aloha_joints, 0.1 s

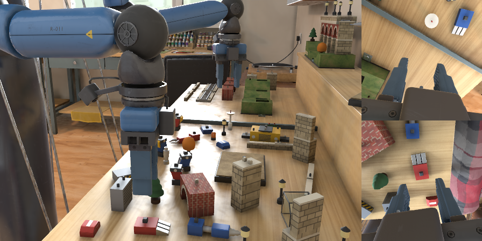R joints 12 -20 111 0 -92 -19, 305 -264 891, 0 -1 -100, 12 -99 1, 44. L joints 24 -3 104 0 -101 -94, 386 354 932, 0 0 -100, -94 -34 0, 44. Torso joints 832. Base. Camera 462 -747 1138, -19 94 -29, 98 20 0
[0.420, -0.053, 1.812, 0.000, -1.762, -1.647, 0.47, 0.213, -0.341, 1.939, -0.005, -1.601, -0.331, 0.47, 0.832, 0.000, 0.000, 0.000]

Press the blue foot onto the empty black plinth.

[0.408, -0.071, 1.831, 0.001, -1.762, -1.635, 0.47, 0.212, -0.343, 1.942, -0.006, -1.600, -0.330, 0.47, 0.832, 0.000, 0.000, 0.000]
